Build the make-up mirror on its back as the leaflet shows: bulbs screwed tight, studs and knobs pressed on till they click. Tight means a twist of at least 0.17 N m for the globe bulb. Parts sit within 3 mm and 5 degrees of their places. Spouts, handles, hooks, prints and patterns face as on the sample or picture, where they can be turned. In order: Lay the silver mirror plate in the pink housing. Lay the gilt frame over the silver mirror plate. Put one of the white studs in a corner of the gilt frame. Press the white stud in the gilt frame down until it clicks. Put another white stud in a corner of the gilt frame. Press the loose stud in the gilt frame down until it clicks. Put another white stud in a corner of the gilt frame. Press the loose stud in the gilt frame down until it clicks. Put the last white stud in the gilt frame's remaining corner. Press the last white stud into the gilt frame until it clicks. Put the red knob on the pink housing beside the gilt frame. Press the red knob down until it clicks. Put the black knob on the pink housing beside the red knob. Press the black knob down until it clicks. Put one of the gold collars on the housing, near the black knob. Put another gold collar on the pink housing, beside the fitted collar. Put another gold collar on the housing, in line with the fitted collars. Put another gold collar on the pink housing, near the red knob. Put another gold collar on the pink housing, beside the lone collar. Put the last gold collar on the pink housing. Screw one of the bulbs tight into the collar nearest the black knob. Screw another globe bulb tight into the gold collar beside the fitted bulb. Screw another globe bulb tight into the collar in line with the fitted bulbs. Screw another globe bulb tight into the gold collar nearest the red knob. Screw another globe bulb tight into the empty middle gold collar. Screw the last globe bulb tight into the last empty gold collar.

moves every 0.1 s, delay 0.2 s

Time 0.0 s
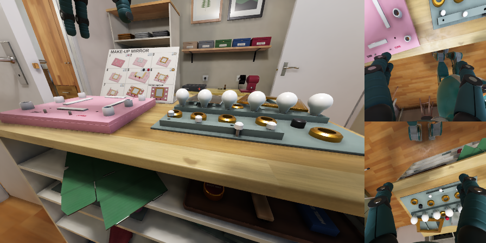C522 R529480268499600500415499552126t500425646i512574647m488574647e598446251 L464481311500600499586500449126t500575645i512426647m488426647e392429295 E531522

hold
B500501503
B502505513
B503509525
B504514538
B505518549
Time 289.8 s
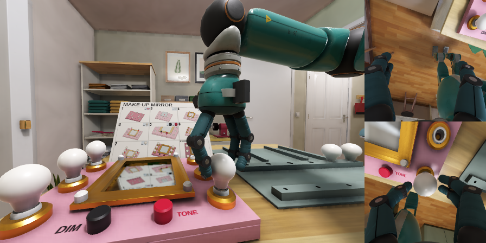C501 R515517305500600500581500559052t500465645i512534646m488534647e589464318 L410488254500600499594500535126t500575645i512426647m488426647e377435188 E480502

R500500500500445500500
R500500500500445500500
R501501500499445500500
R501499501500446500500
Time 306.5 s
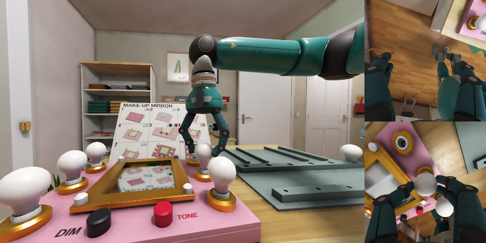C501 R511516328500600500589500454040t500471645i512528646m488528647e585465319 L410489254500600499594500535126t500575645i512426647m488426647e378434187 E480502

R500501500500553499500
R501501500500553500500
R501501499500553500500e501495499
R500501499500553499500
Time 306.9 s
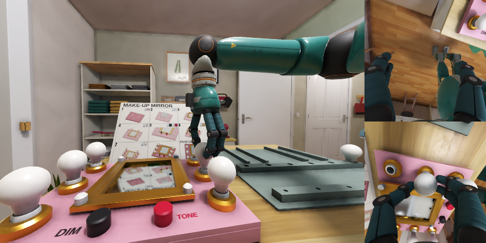C501 R511516328500600500530500405040t500471645i512528646m488528647e585465319 L410489254500600499594500535126t500575645i512426647m488426647e378434188 E480502

R500501499500553499500
R500501499500553500500
R500501499500552500500
R500501499500552500500e501495499
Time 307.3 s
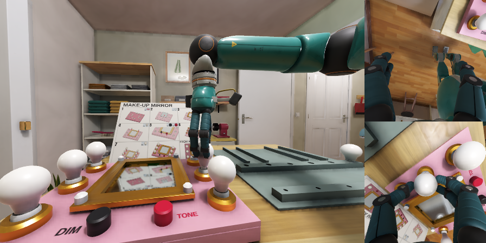C501 R511516328500600500453500412040t500471645i512528646m488528647e586463319 L410488254500600499594500535126t500575645i512426647m488426647e377434188 E480502

R500501499500550500500t500511497i500492498m500492498
R500501499500536500500t500504499i500497499m500497499
R500501500500519500500t500499500i500501500m500501500
R500501500500501500500t500498500i500502500m500502500
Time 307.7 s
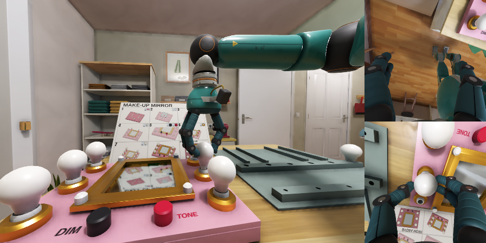C501 R512516328499600500406500467041t500471645i512528646m488528647e586461318 L410489254500600499594500535126t500575645i512426647m488426647e377434188 E480502

R500500500500485500500t500497500i500503500m500503500
R500500500499466500500t500496500i500504500m500504500
R500500500499452500500t500496500i500504500m500505500
R499500500500446500500m500503500
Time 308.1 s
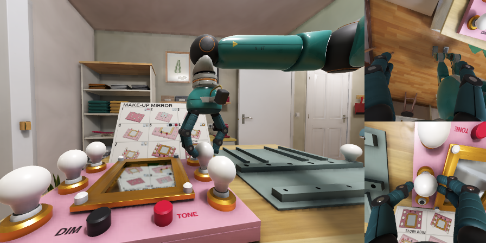C501 R512516328500600500408500461046t500468645i512531646m488531647e586462318 L410489254500600499594500535126t500575645i512426647m488426647e377434188 E480502

R499500500500445500500e498501501
R499500500500445500500
R500500501500445501500
R500500500500444501500
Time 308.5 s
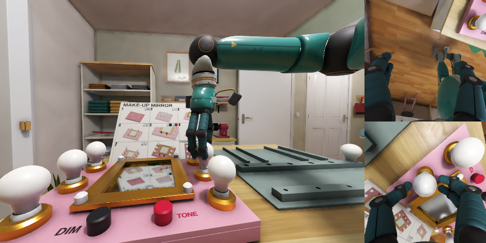C501 R511516328500600500465500406052t500465645i512534646m488534647e585463319 L410488254500600499594500535126t500575645i512426647m488426647e377434188 E480502

R500500500500445500500
R499500500500445500500e497501501
R499500500500445500500
R500500500500445500500
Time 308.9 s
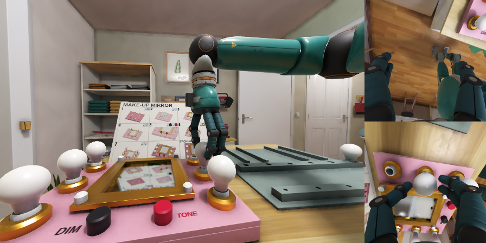C501 R511516328500600500545500411053t500465645i512534646m488534647e585465319 L410488254500600499594500535126t500575645i512426647m488426647e377434188 E480502

R500500500500445500500
R500500500500445500500
R500500499499445500500e500500500
R500500499499445500500
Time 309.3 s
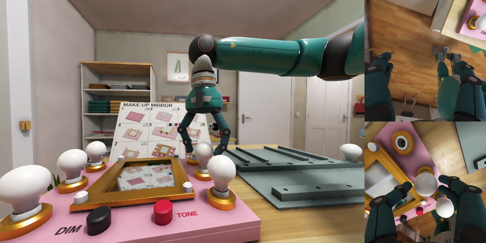C501 R511516328500600500596500473053t500465645i512534646m488534647e585466319 L410488254500600499594500535126t500575645i512426647m488426647e377434188 E480502

R500500500500445501500
R500501499500445501500
R500500499500445500500
R500500500500444500500
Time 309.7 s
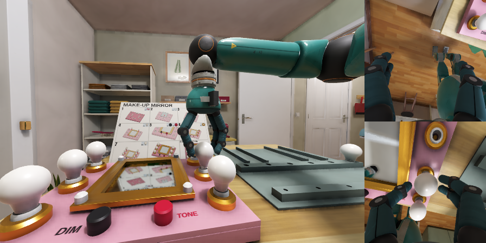C501 R511516327500600500585500553053t500464645i512534646m488534647e585467319 L410488254500600499594500535126t500575645i512426647m488426647e377434188 E480502

R501500500500444500500e500501500
R501500500500445500500
R501500500500445500500
R500500500499445500500
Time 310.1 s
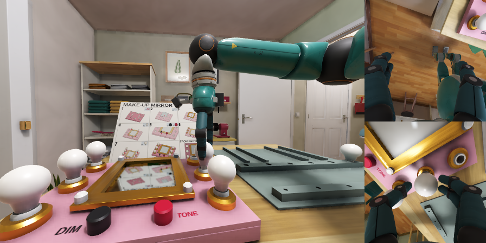C501 R511516327500600500518500598053t500464645i512534646m488534647e585468319 L410488254500600499594500535126t500575645i512426647m488426647e377434188 E480502

R500500500499445500500e500500500
R500500501500445500500
R500500501500446500500
R500500500500451500500
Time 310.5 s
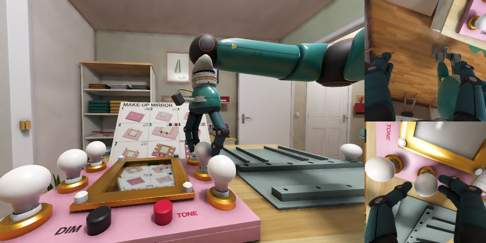C501 R511516327500600500440500580053t500464645i512534646m488534647e585469319 L410488254500600499594500535126t500575645i512426647m488426647e377434188 E480502

R501500500500460500500t500504500i500496500m500496500
R501500500500479500500t500511500i500489500m500489500
R500500500500496500500t500504500i500498500m500497500
Rt500502500i500499500m500498500
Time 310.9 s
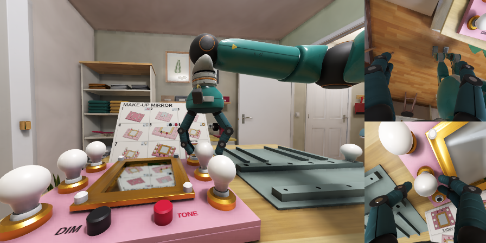C501 R512516327500600500404500527049t500466645i512532646m488532647e585470319 L410488254500600499594500535126t500575645i512426647m488426647e377434188 E480502

Rt500504499i500497500m500496499
Rt500511498i500492499m500491498
Rt500515496i500489498m500488497
R500500500500503500500
R500500500500520500500t500515496i500488497m500488497
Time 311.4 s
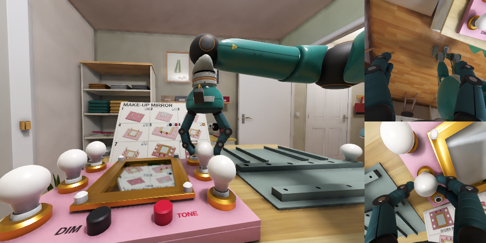C501 R512516327500600500404500527041t500471645i512528646m488529647e585470319 L410488254500600499594500535126t500575645i512426647m488426647e377434188 E480502

R500500500500538500500
R500500500500548500500e502495499
R500500500500552500500
R500501500500554500500
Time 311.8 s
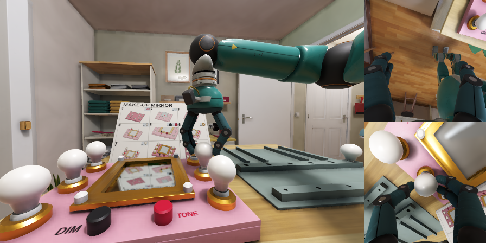C501 R512516327500600500421500561040t500471645i512528646m488528646e585470319 L410488254500600499594500535126t500575645i512426647m488426647e377434188 E480502

R499501500500555500500
R500500500500555500500
R500500500500555500500
R500500500500555499500e500495500
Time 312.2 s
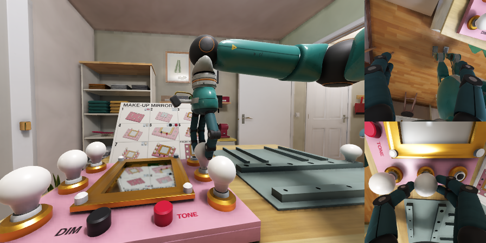C501 R511517327500600500490500599040t500471645i512528646m488528646e585469319 L410489254500600499594500535126t500575645i512426647m488426647e377434188 E480502

R500500500500555499500
R500500500501555500500
R500501500501554500500
R500501500500554500500
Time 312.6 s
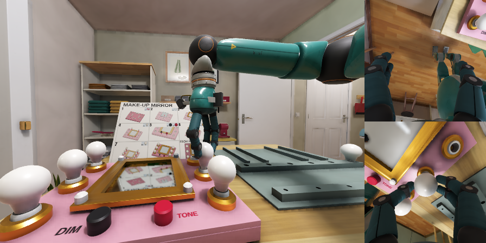C501 R511516327500600500566500575040t500471645i512528646m488528646e585468319 L410488254500600499594500535126t500575645i512426647m488426647e377434188 E480502

R500500500500555500500e501495499
R500500500500555499500
R500501500500555499500
R500501500500555500500
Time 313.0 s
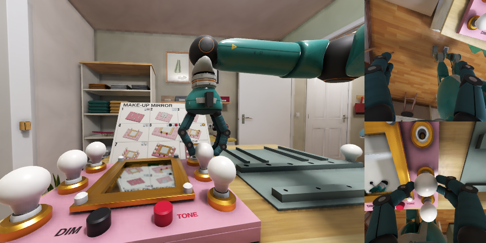C501 R511517328499600500600501503040t500471645i512528646m488528646e585467319 L410489254500600499594500535126t500575645i512426647m488426647e377434188 E480502

R500500500500554500500
R500500500500554500500
R500501500500555499500e500495500
R500501499500555499500
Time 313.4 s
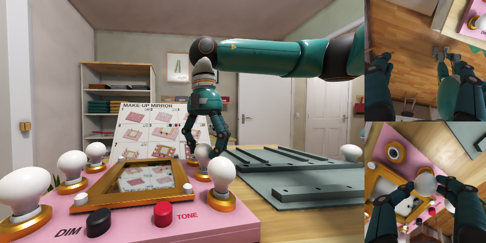C501 R511517328499600500570500429040t500471645i512528646m488528646e585466319 L410489254500600499594500535126t500575645i512426647m488426647e378434187 E480502

R500500499500555500500
R500500499500555500500
R500501499500555500500
R500501499500554500500e500495499
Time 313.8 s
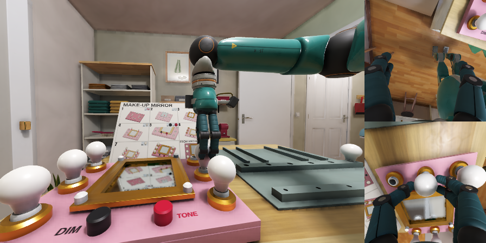C501 R511517328500600500495500400040t500471645i512528646m488528646e586464319 L410488254500600499594500535126t500575645i512426647m488426647e377434188 E480502

R500500499500554500500
R500500499500555500500
R500501499500552500500t500511497i500492498m500491498
R500500500500537500500t500504499i500497499m500497499
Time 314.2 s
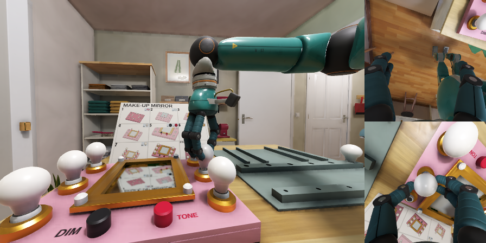C501 R512517328500600500424500435040t500471645i512528646m488528646e586463318 L410489254500600499594500535126t500575645i512426647m488426647e378434187 E480502

R500500500500520500500t500499500i500501500m500501500
R500500500500501500500t500498500i500502500m500502500
R500500500500484500500t500497500i500503500m500503500
R500501500499466500500t500496500i500504500m500504500
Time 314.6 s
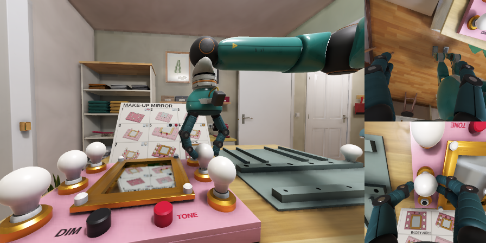C501 R512517328500600500403500476043t500469645i512529646m488529646e586463318 L410489254500600499594500535126t500575645i512426647m488426647e378434188 E480502

R500500500499452500500t500496500i500504500m500504500e501499500
R499500501500446501500
R499500501500445501500
R500500500500445500500
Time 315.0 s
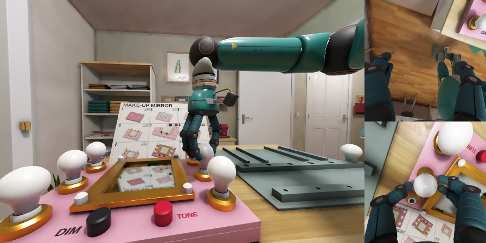C501 R512517328500600500431500428051t500465645i512533646m488533646e586463318 L410489254500600499594500535126t500575645i512426647m488426647e377434188 E480502

R500500500500445500500
R499500500500445500500
R500500500500445500500
R500500500500445500500e500500500
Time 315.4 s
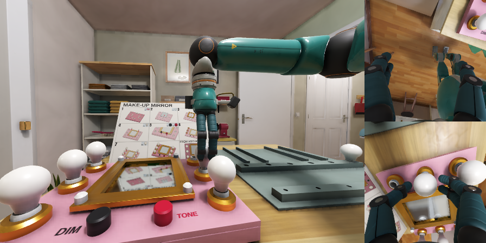C501 R511517328500600500506500400053t500464645i512534646m488534646e586464319 L410488254500600499594500535126t500575645i512426647m488426647e377434188 E480502

R500500500500445500500
R499500500500445501500
R499500499499445501500
R500500499500445500500
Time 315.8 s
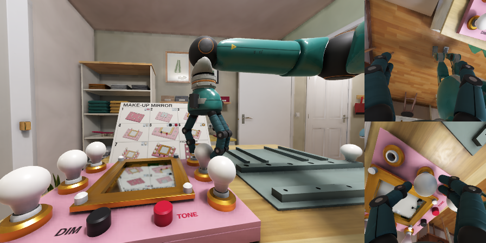C501 R511517328500600500578500437053t500464645i512534646m488534646e585465319 L410489254500600499594500535126t500575645i512426647m488426647e377434188 E480502

R500500500500445500500
R500500500500445500500e500500500
R500500500500445500500
R500500499500445500500
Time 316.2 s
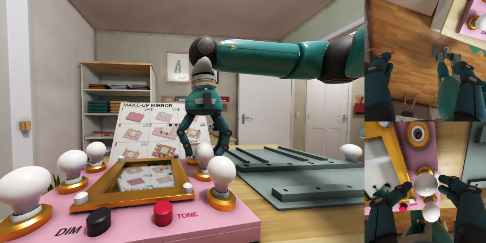C501 R511517327500600500599500515053t500464645i512534646m488534646e585467319 L410489254500600499594500535126t500575645i512426647m488426647e377434188 E480502

R500500499500445500500
R501500500500445500500
R501500500499445500500
R500500500499445500500
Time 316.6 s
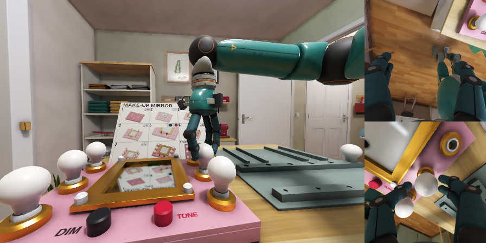C501 R511517327500600500556500583053t500464645i512534646m488534646e585468319 L410489254500600499594500535126t500575645i512426647m488426647e377434188 E480502

R500500500500445501500e500500500
R501500500500445501500
R501500500500444500500
R500500500500445500500
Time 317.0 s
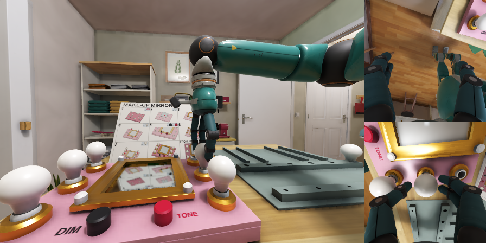C501 R511517327499600500477500597053t500464645i512534646m488534646e585469319 L410489254500600499594500535126t500575645i512426647m488426647e377434188 E480502

R500500500500446500500
R500500501500451500500e499500500
R500500500500460500500t500504500i500496500m500496500
R500500500500479500500t500511500i500489500m500489500
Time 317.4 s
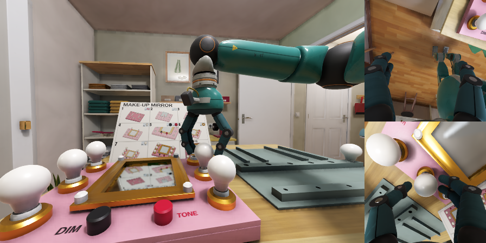C501 R512517327499600500413499550053t500464645i512534646m488534646e585470319 L410488254500600499594500535126t500575645i512426647m488426647e377434188 E480502

R501500500500496500500t500504500i500497500m500497500
Rt500502500i500498500m500498500
R500500500t500504499i500497499m500497499
Rt500510497i500492498m500491498
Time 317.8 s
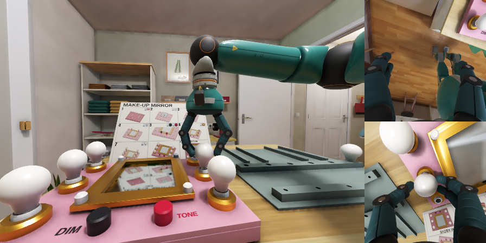C501 R512517327499600500403499526044t500469646i512529647m488530647e585470319 L410489254500600499594500535126t500575645i512426647m488426647e377434188 E480502

Rt500516495i500488497m500488497
R500500500500503500500t500515496
R500500500500520500500m500488498
R500500500500538500500
R500500500500548500500
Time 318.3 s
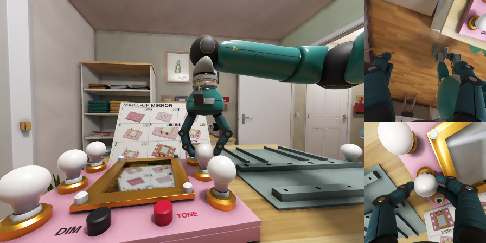C501 R512517327499600500405499532040t500471645i512528646m488529646e585470319 L410488254500600499594500535126t500575645i512426647m488426647e377434188 E480502

R500500500500552500500e499496500
R500500500500554499500
R500500500500555500500
R500500500500555500500
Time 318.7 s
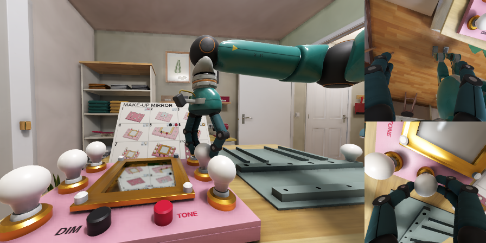C501 R511517327500600500450500587040t500471645i512528646m488529647e585470319 L410488254500600499594500535126t500575645i512426647m488426647e377434188 E480502

R500500500500555500500e499497500
R500500500500555500500
R500500500500555500500
R500500500500555500500
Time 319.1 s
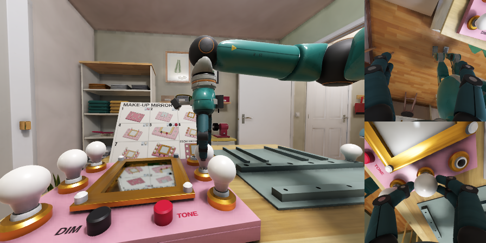C501 R511517327500600500530500595040t500471645i512528646m488528647e585469319 L410488254500600499594500535126t500575645i512426647m488426647e377434188 E480502

R500500500500555500500e501494499
R500500500500554500500
R500500499500554500500
R500500499500555500500
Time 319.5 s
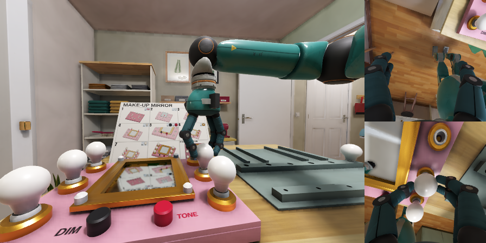C501 R511517328500600500591500542040t500471645i512528646m488528647e585468319 L410488254500600499594500535126t500575645i512426647m488426647e377434187 E480502

R500500500500555500500
R500500499500555500500
R500500499500554500500e499496500
R500500499500554500500
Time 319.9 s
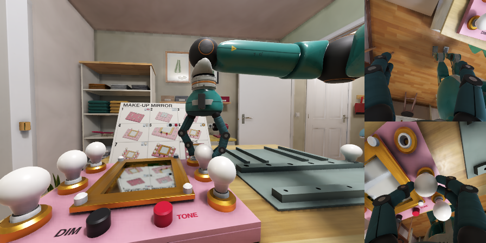C501 R517518324500600500592500462040t500471645i512528646m488528647e591467315 L415489251500600499594500534126t500575645i512426647m488426647e382434185 E480502

R500500499500555500500
R500500499500555500500
R500500499500555499500e499495500
R500500499500555499500
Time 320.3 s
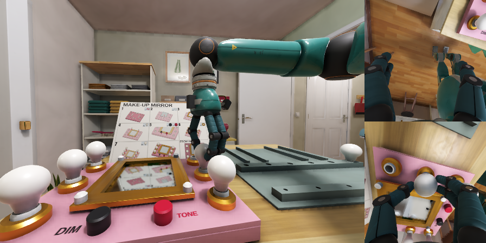C501 R511517328500600500536500407040t500471645i512528646m488528647e586465319 L410488254500600499594500535126t500575645i512426647m488426647e377434188 E480502

R500500500500555500500
R500500500500554500500
R500500500500554500500
R500500500500555500500
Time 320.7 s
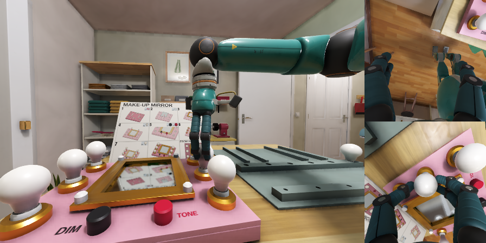C501 R512517328500600500456500410040t500471645i512528646m488528647e586464319 L410488254500600499594500535126t500575645i512426647m488426647e377434188 E480502

R500500500501552500500t500511498i500492499m500491498e500494499
R500500500500538499500t500504499i500497499m500497499
R500500500500520500500t500499500i500501500m500501500
R500501500500501500500t500498500i500502500m500502500
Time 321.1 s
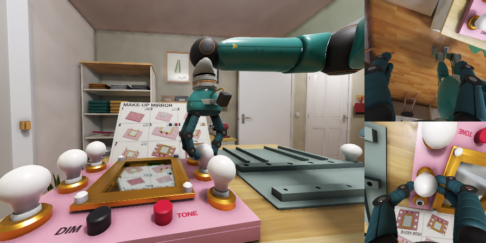C501 R512518328500600500406500467041t500470645i512528646m488528647e586463318 L410488254500600499594500535126t500575645i512426647m488426647e377434188 E480502

R500500500500485500500t500497500i500503500m500503500
R500500500500468500500t500496500i500504500m500504500
R500500500500455500500
R500501500500449500500i500503500m500503500
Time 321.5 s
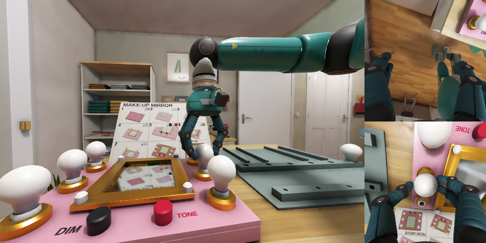C501 R512518328500600500408500461046t500468645i512530646m488531647e586463318 L410488254500600499594500535126t500575645i512426647m488426647e377434188 E480502

R499500501500449500500
R499500500500449500500e500499500
R500500500499449500500
R500500500499449500500i500501500
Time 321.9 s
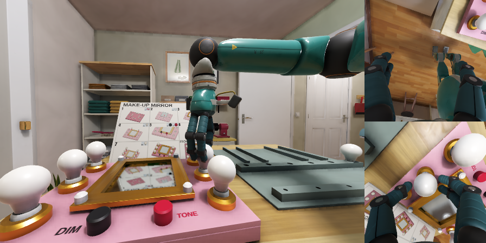C501 R511518328500600500459500409052t500465645i512533646m488534647e586464319 L410488254500600499594500535126t500575645i512426647m488426647e377434188 E480502

R500500500500449500500
R500500500500449500500
R500500500500449501500
R499500500500448501500t500499500
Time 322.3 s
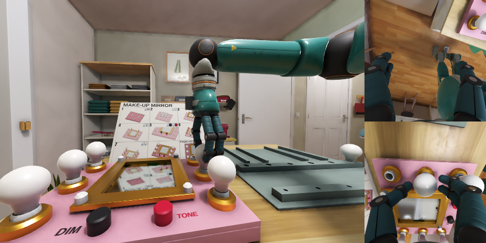C501 R511518328500600500534500406052t500465645i512534646m488534647e585465319 L410489254500600499594500535126t500575645i512426647m488426647e377434188 E480502

R500500500500449500500
R500500500500449500500e499499500
R500500499500449500500
R500500499500449500500
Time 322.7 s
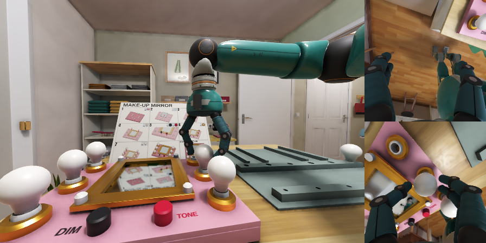C501 R511518328500600500590500457053t500464645i512534646m488534647e585467319 L410489254500600499594500535126t500575645i512426647m488426647e377434188 E480502

R500500500500449500500
R500500500500448500500
R500500500499448500500
R500500499499449500500
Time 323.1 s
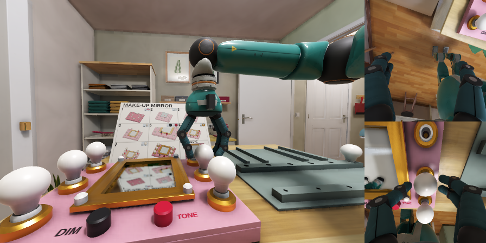C501 R511518327500600500595500532053t500464645i512534646m488534647e585468319 L410489254500600499594500535126t500575645i512426647m488426647e378434188 E480502

R500500499500449501500e500500500
R500500500500449501500
R501500500500450500500
R501500500500453500500
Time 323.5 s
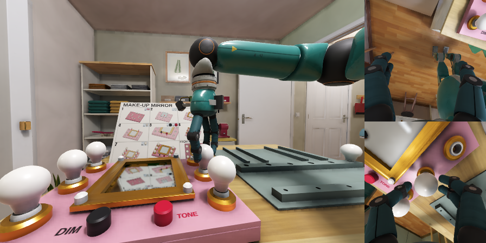C501 R511518327500600500546500589053t500464645i512534646m488534647e585469319 L410489254500600499594500535126t500575645i512426647m488426647e377434188 E480502

R500500500500461500500t500504500i500496500m500496500
R500500500500479500500t500511500i500489500m500489500
R500500500500496500500t500504500i500497500m500497500
Rt500502500i500498500m500498500
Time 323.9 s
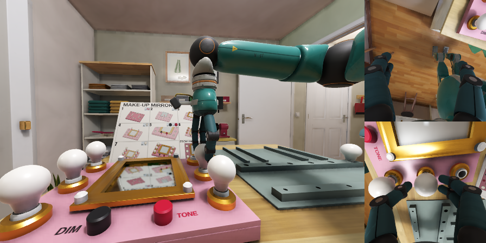C501 R511518327500600500485500599050t500466645i512532646m488533647e585469319 L410488254500600499594500535126t500575645i512426647m488426647e377434188 E480502

Rt500504499i500497499m500496499
Rt500510497i500492498m500491498
Rt500515496i500488498m500488497
R500500500500503500500m500488497
R500500500500517500500t500515496i500489498
